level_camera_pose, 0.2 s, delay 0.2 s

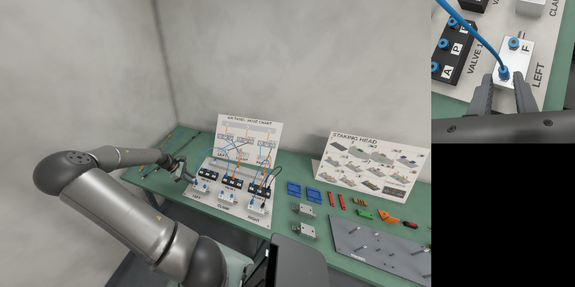R -127 645 487, 64 77 -2, -3 0 -100, 24. Base. Head -67 39. Camera 730, 0 63 78, 100 0 0
R468661372564577498497500400024 B500500500 E500500

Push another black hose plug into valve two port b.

R453650381538592505515500401027
